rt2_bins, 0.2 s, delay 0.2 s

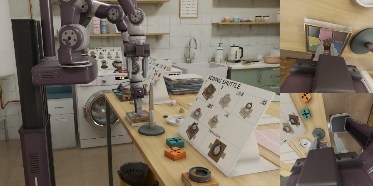R 299 -257 287, -1 0 -100, -100 -7 1, 51. L 351 27 56, 5 -4 -100, 7 -100 4, 21. Base. Camera 109 -1363 461, 17 96 -22, 98 -18 -2

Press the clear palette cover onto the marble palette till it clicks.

0 128 128 128 128 128 128 116 129 128 125 131 132 128 254 128 128 128
